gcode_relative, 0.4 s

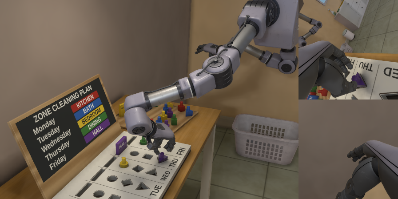R 482 -303 211, 52 -44 -73, 82 1 57, 96, tips 15 -12 123, 26 105 124, 5 106 125, -16 106 122, -40 102 103. L 222 616 96, 22 -28 -93, 47 87 -16, 28, tips 15 -25 124, 22 -68 125, 5 -68 125, -11 -40 66, -27 -37 59. Base. Camera -326 1542 745, 51 -77 -38, -83 -55 0

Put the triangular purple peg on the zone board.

T2 G91 G1 X3.8 Y-3.5 Z-12.9 A-0.5 B-0.3 C0.0 S27.9
